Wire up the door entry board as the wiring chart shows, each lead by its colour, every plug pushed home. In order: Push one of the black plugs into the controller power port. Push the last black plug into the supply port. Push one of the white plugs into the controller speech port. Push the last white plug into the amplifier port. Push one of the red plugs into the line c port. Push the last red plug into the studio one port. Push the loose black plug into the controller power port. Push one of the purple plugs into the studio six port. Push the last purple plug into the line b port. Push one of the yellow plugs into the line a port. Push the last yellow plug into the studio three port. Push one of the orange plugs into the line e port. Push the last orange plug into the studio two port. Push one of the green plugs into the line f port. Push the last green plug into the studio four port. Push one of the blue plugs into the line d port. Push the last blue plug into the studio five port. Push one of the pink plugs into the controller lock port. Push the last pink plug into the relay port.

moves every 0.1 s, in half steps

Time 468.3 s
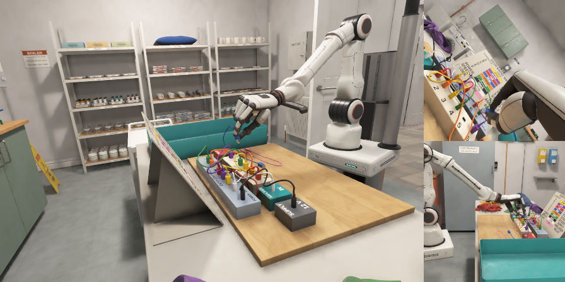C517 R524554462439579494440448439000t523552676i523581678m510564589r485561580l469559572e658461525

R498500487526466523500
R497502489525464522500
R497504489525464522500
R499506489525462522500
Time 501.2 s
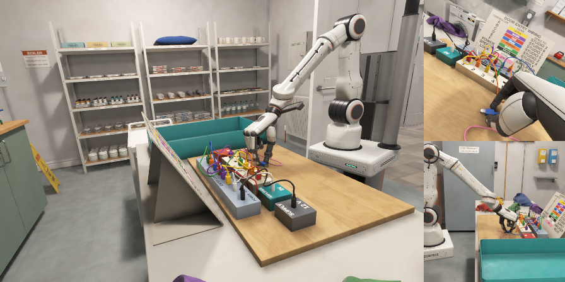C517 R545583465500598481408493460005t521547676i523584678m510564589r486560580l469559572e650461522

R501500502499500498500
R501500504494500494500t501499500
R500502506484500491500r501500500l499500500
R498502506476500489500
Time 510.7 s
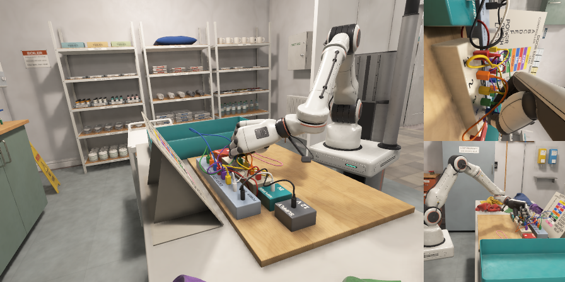C517 R520571453464556574408489463000t522552676i523582677m510564590r485561580l469559572e626475487

hold
R501502502
hold
hold
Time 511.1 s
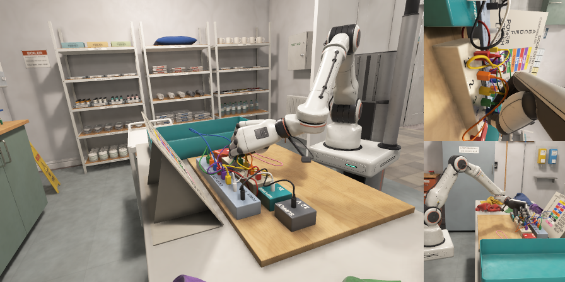C517 R520571452464556574408490463000t522552676i523582677m510564590r485561580l469559572e626475487

hold
R503500505499500504500t502525491i504474490l501500501
R503502505498500506500t503533486i506467485
R503504505498500506500t504534485i507466484
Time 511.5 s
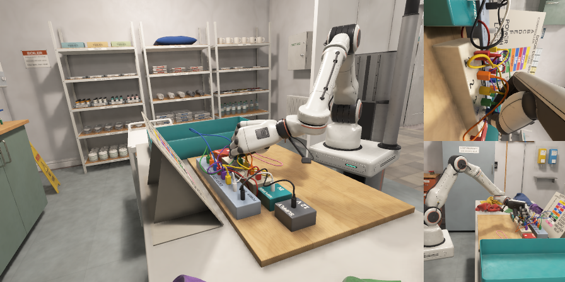C517 R520571453463556574408488463000t522552676i523582677m510564589r485561580l469559573e626475486

R503508505498500506500
R503510505l500500499
R501510504i507465484
R501510504
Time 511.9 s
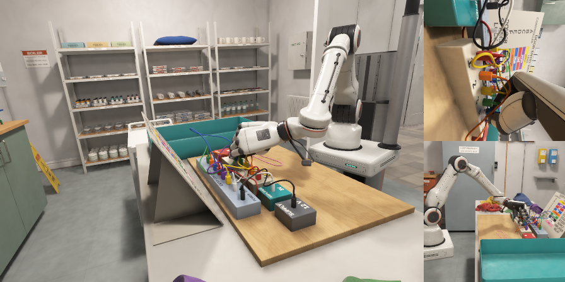C517 R520572452461556574408485463000t521553675i523582677m510564589r485561580l468559572e626476486

R501512504
R502512507
R502510507
hold
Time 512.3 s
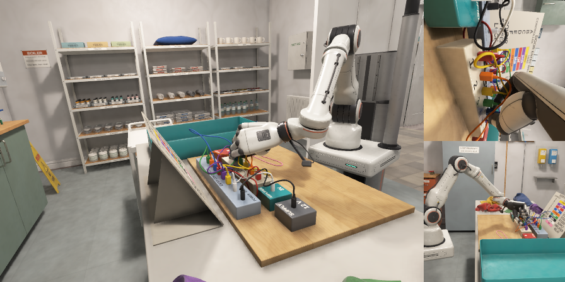C517 R520572452461556573408485463000t521553675i522582677m510564589r485561580l468559572e626476486

hold
R501512509500500500500
R503514511
R502518513499500502500
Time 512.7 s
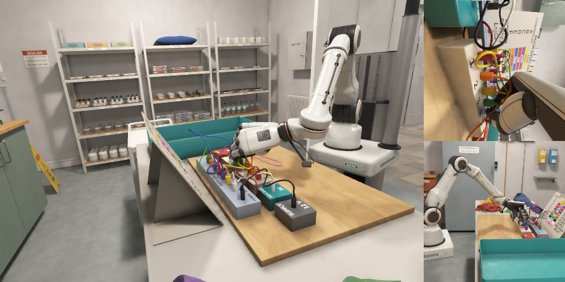C517 R520573452460555573409483463000t520554675i522583678m510564589r485561580l468559572e626476486

R502520513
R503522511500500500500
R502524513
R502524513
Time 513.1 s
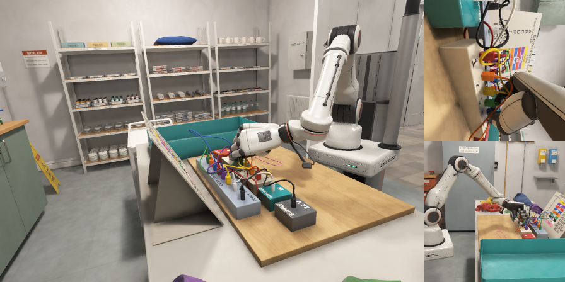C517 R520573452459556573409482463000t518555674i522583678m510564589r485561580l468559572e626476485

hold
hold
hold
R501510511
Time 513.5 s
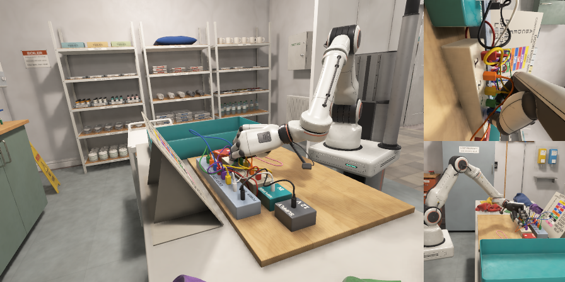C517 R520574453460556573409482463000t519554674i522583678m510564589r485561580l468559572e626476485

R502506507
R501502504
R501498504
hold
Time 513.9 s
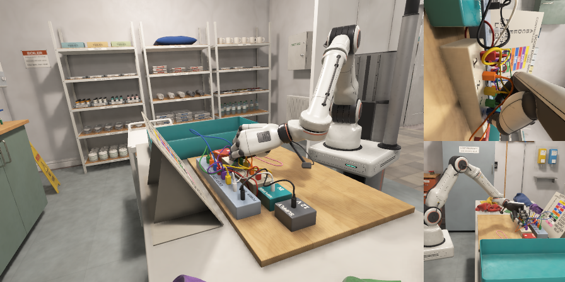C517 R520574453460556573409483463000t520554675i522583678m510564589r485561580l468559572e626476485

hold
Rt505532487
Rt504524491i505473489m499499503r500499502l501499502
Rt503507498i502490496m499499505r501497509l502497508
Rt502495501i500502500m499498513r500498507l501499508
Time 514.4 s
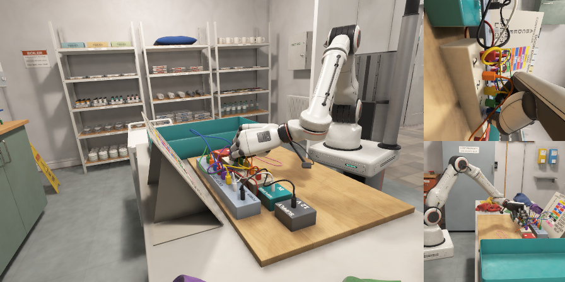C517 R520574453460556573409483463000t520553675i523583678m509563592r486559583l469557575e626476485

Rt501493501i499503500m500499512r500498510l501498509
R501500502t501493502i499503501m500500510r500499507
R502498501t500496501m500501506r500499504
R504492495t500499500i499500500m500500506r500500502
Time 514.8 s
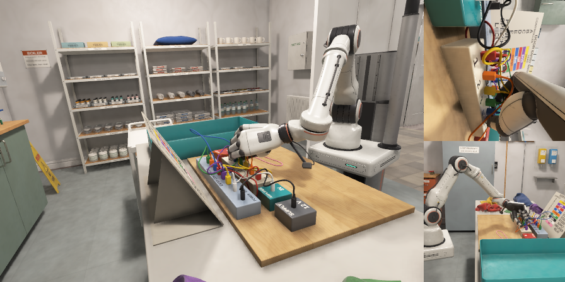C517 R521574453460556573409483463008t521545677i522588679m509562605r486557593l470555584e626476485

R509484486t500501500
R513476477
R518470470i500499500m499501501
R521468467i500498500m499500499
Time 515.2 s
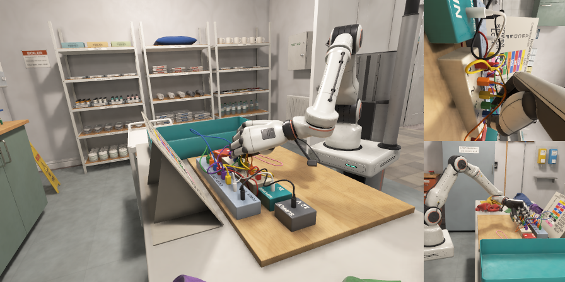C517 R523569448460556573409483463007t521546677i522587678m509562609r486557594l470555584e628476485

R520470470m500500497
R515478477
R509484486m500500498
R504490493i500498499
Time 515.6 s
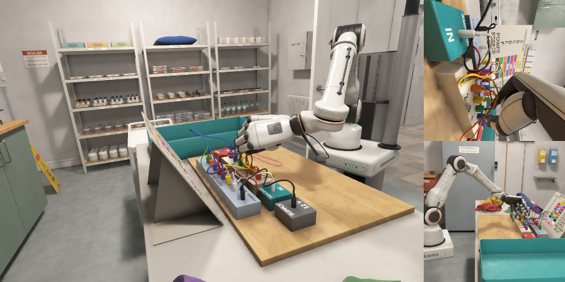C517 R526565442460555573409483463007t521546677i522587679m509562606r486557594l470555584e630475484

hold
hold
Ri500499499
R501496502
R502486501
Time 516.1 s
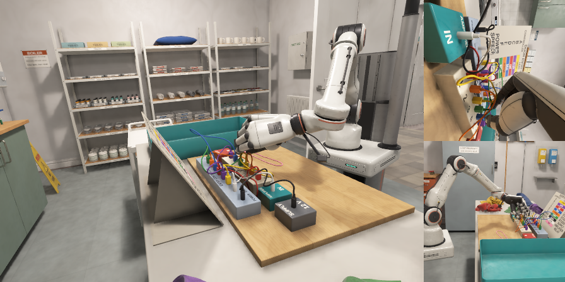C517 R526564442460555573409483463006t521546677i522586678m509562606r486557594l470555584e630475484

R502474501
R502466501
R501466502
R501470504i500501501
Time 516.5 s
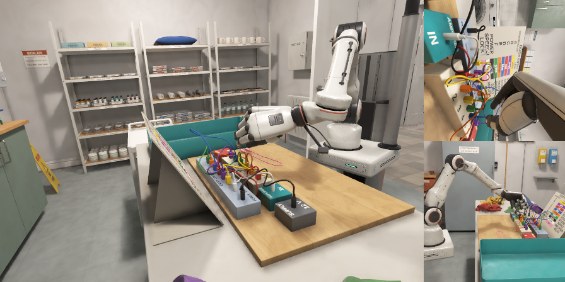C517 R527558442460555573409483463006t521546677i522585677m509562606r486557594l470555584e631474486

R501476504
hold
R499496502
hold
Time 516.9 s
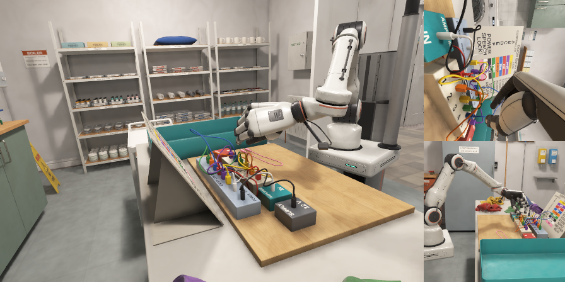C517 R527555442460556573409483463006t521546677i522586678m509562606r486557594l470555584e632473487

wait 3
Rt500499500i499504501
Rt499486502i498519503
Rt499464503i498541502
Rt500449500i499546499
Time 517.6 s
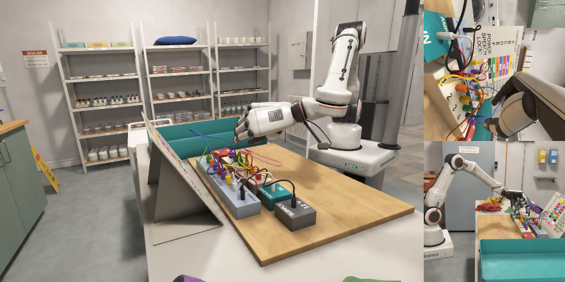C517 R526555442460555573409483463034t520530679i521608682m509562606r486557594l470555584e632473487

Rt502459497i501541495
Rt501474495
Rt500488497
hold
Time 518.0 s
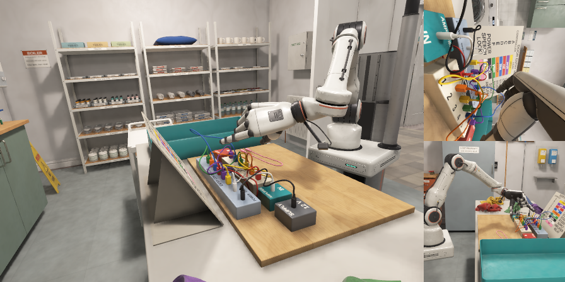C517 R526555442460555573409483463098t521486676i522648676m509562606r486557594l470555584e632473487

hold
R501496511493508504500t500508502i500490502
R500494521485518508500t500512502i499484502
R499494531479526513500t500512501i500484501
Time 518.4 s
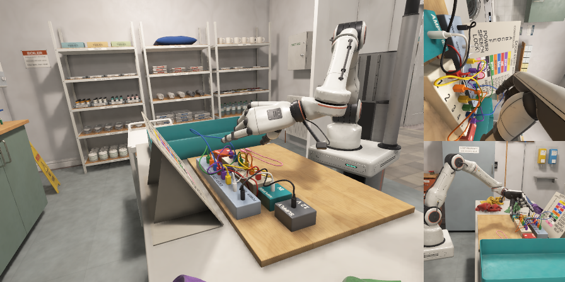C517 R527555444463558572407478470086t521492677i521637678m509562606r486557594l470555584e632473487

R500494535474532515500t500510500i500489500
R502492542472538516500t500509500i500489500
R502492547471542520500t500510500i500489500
R502494549470544522500t500510500i500489500
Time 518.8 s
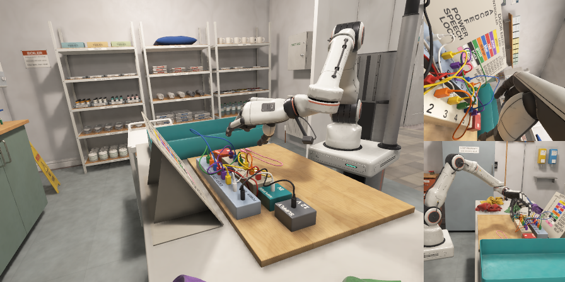C517 R527554451473568568406465498068t521503677i521623678m509562606r486557594l470555584e630473488

R502494549470546522500t500509499i500491498
R502496549472546523500t500509500i500495500
R504498549474546523500t500509499i500498499
R504498549474546523500t500503500i500495499m500500499r500500499
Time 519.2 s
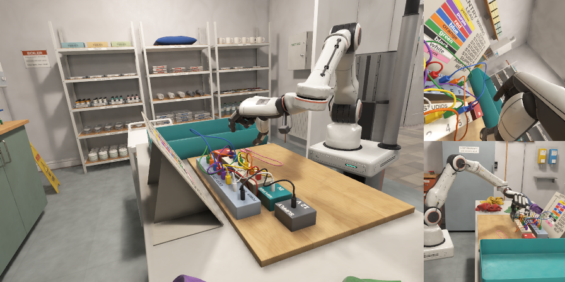C517 R528554462482580557423452543049t521517677i521613678m509562606r486557594l470555584e627474488

R504498549474546523500t500512499i501484497m500500496r500500496l500501497
R506502548476548524500t500501500i500501500m501500500r500500499l500500501
R506504548476548524500t500506500i500499500m501500500l501500501
R506506548478548525500t498497499i499509500m500500502r500500502
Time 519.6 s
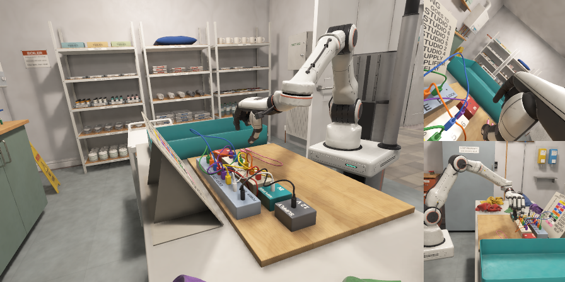C517 R530555470484587547449452572040t521523676i522606676m509562604r486557592l469555584e624475490

R506506550480548525500t500498499i500505500
R506510548480550525500
R506510548480552523500
R506510548483552522500
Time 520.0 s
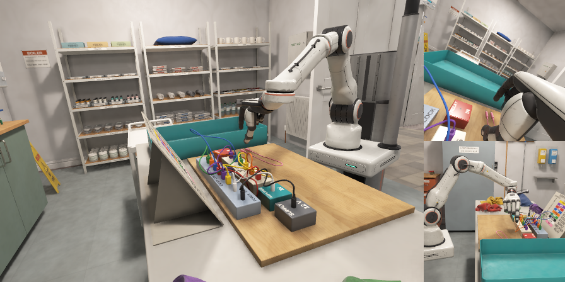C517 R531558480482591537494461592045t521521675i522612676m509562605r486557593l470556584e620475492

R507512546485552523500
R509514545485552523500
R507516546487552521500
R507514544488552519500
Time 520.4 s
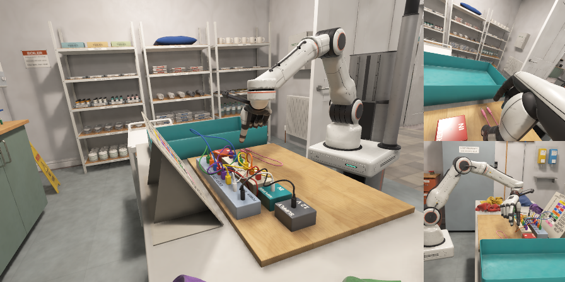C517 R532560489480592534532473591045t521521675i522612676m509562605r486557593l470556584e616477494

R508516542490552520500
R506518542490552518500
R507522540491550516500
R504528535494542513500
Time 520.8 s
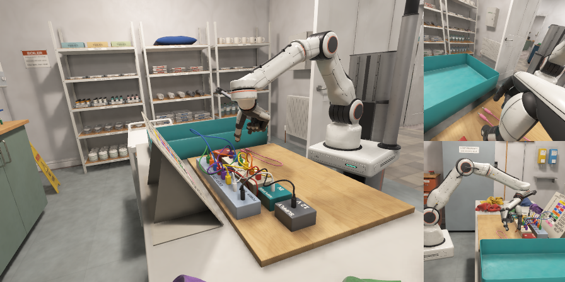C517 R533565498480591536569487571045t521521675i522612676m509562605r486557593l470556584e610479498

R504532528496534511500
R502538521498524508500
R502538515497514503500
R501532509
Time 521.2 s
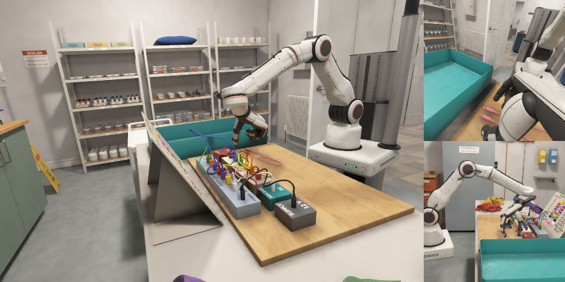C517 R534574503482590539585495553045t521521675i522612676m509562605r486557593l470556584e606481499

R503522505
R501510502500500500500
hold
hold
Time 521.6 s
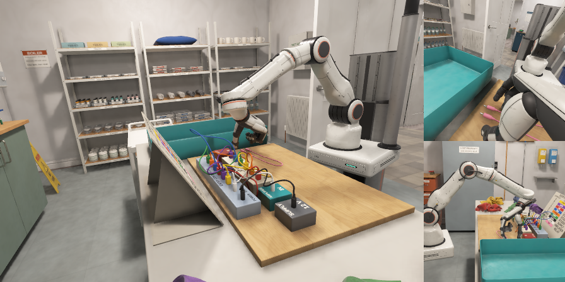C517 R534577504482590539585495552045t521521675i522612676m509562605r486557593l470556584e604482499

hold
R514500509501502502500
R529504515503504505500
R538506520505506506500
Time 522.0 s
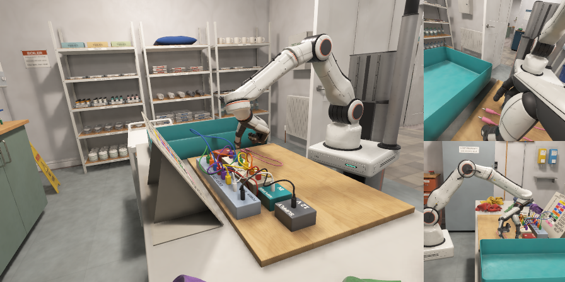C517 R538578506481589540586496550045t521521675i522612676m509562605r486557593l470556584e607480500

R541506523507508504500
R540508521507508504500
R538510520507506504500
R527514515505504504500
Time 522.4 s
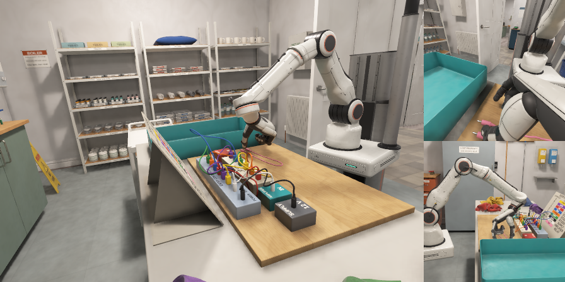C517 R545579511479586546589497546045t521521675i522612676m509562605r486557593l470556584e611477502

R514518509
R507516504
R509512505
R516506509
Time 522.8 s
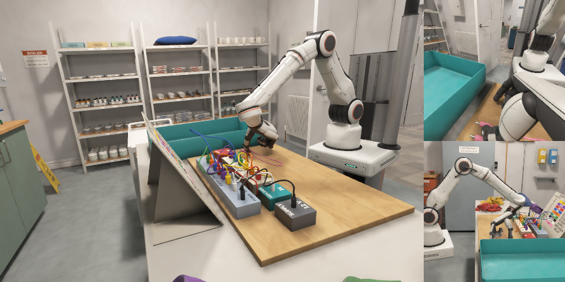C517 R548583512479586547589497545045t521521675i522612676m509562605r486557593l470556584e611477502

R521502513
R527500515t498500500
R527498513500502500500
R526498512
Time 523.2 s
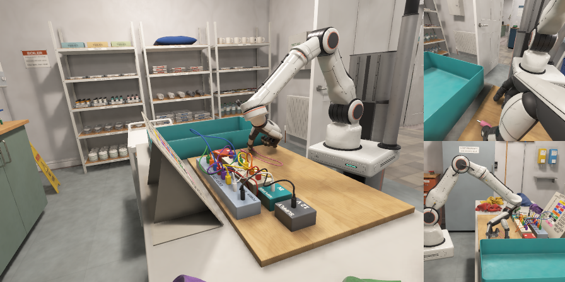C517 R553583515479586547589497545046t520520675i522612676m509562605r486557593l470556584e614474504

R520498510t500500501i500497495
R511490505t501500501i501492485
R502482501i502489482
R495480496i502490487
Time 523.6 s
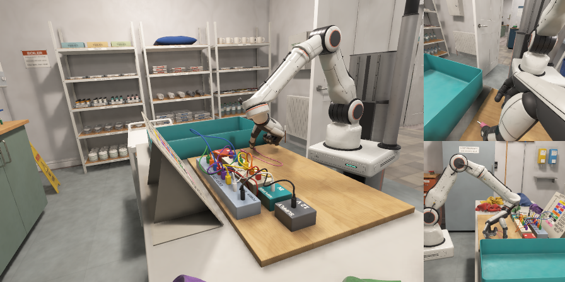C517 R555582516479586547589497545041t521520676i523602662m509562605r486557593l470556584e617473505

R490484493i501490495
R482492490i501491499
R481498488t500501500i500496500
R479500485t501512495i501496498m500500498r500500499l500500499
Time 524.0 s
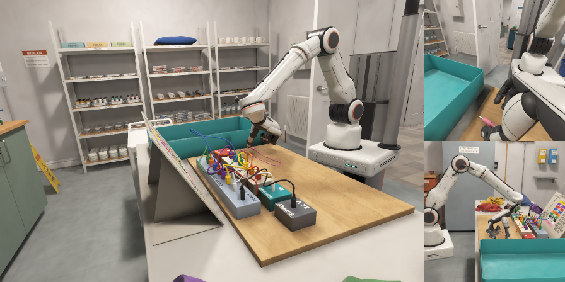C517 R551580513480586547589497545035t521521676i524592657m509562605r486557593l470556584e615474504

R479500485t500504494i500498500m500500501r500500501l500500501
R479500487t500505489i500495501m500500501r500500501l500500501
R481500488t502508482i500496501
R484500491t502510486
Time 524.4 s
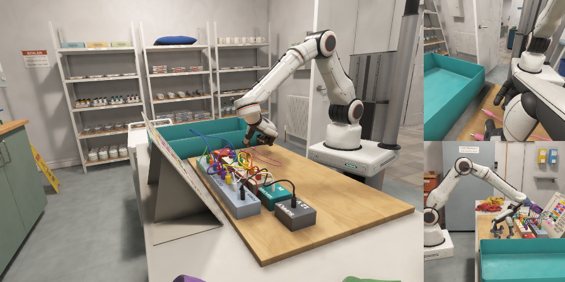C517 R546580510480586547590497544019t523534659i525588657m509562605r486557594l470556585e611477501

R489500495t501508491
Rt501506498
Rt501505499
R502498501t500505500
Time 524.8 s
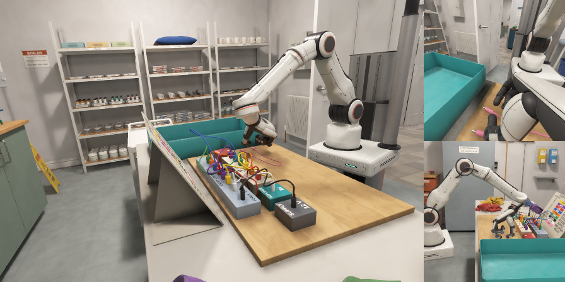C517 R545580509480586547589497545012t524541654i525587657m509562605r486557594l470556585e610478501

Rt500505500
Rt500504500
Rt500501500i500498499
R503504505500506500500t501507497i502490496m500500497r500500497l500500497
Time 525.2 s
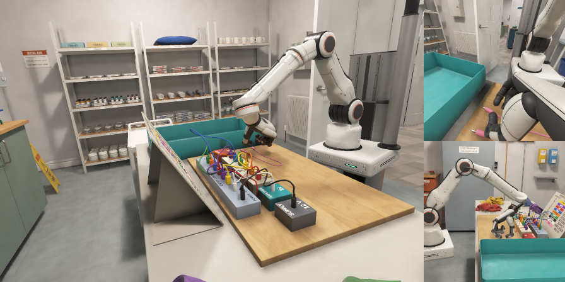C517 R545580509479586547589497545007t524545655i525587657m509562605r486557594l470556585e610478501

R503512511500520500500t500499500i500499500m500501500r500500499l500500499
R501522517499530498500t501505498i501496498m500500498r500500498l500500498
R500528519499534498500t500499502i499504502m500500502r500500502l501500501
R503530518500530500500i499503501
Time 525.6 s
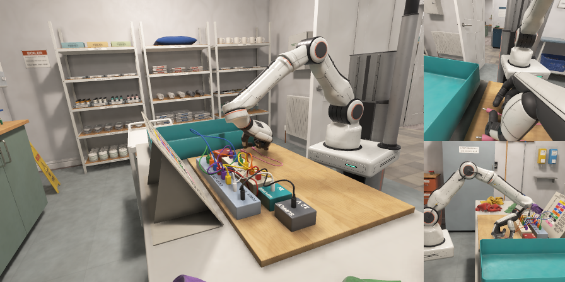C517 R546585512492586550597496523003t525549654i526584656m509562605r486557593l470556584e603482502

R503528511500518500500t499498501
R503522503
R502516501
R502512501500500500500
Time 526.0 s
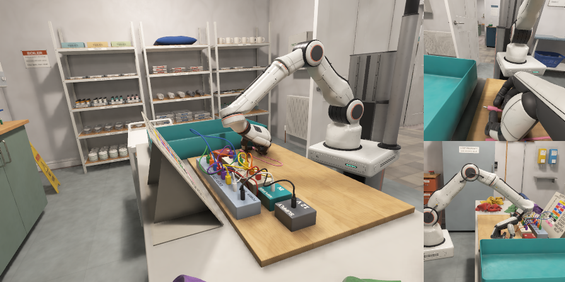C517 R546589513494586551598496518004t525548653i525586656m509562606r486557594l470556584e600485502

hold
R501506502t499504501i501496500
hold
Ri500495500
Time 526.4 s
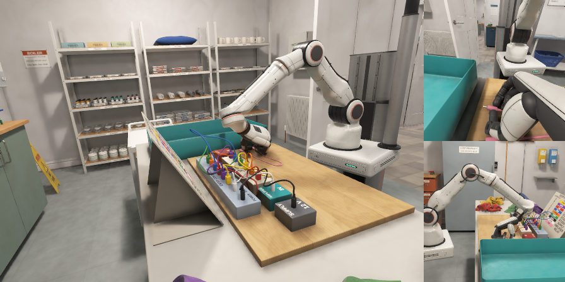C517 R546589513494586551598497517000t526550654i526583656m509562605r486557594l470556584e600485502

Ri500495500
Ri500501500
Rt499503501
hold
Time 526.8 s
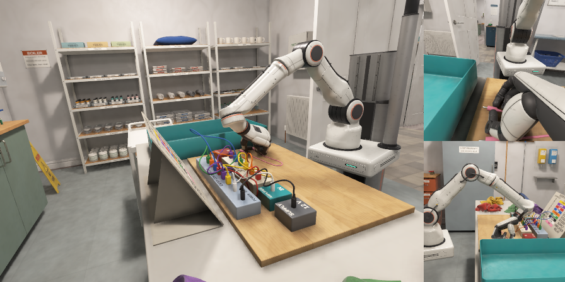C517 R545589513494586551598497518000t526551654i526582656m509562605r486557594l470556584e600485502

Rt498503501
Rt498504500
hold
hold
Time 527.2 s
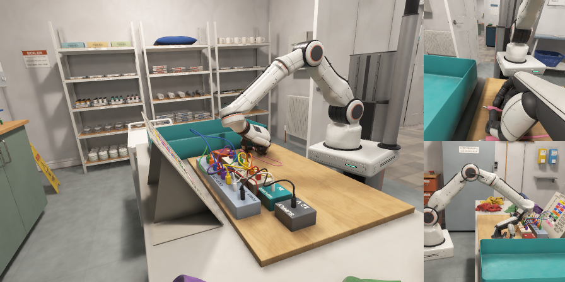C517 R545589513494586551598497518000t526552654i526583656m509562606r486557594l470556584e600485502

hold
hold
hold
Rt499503499i500496499m500500499r500500499
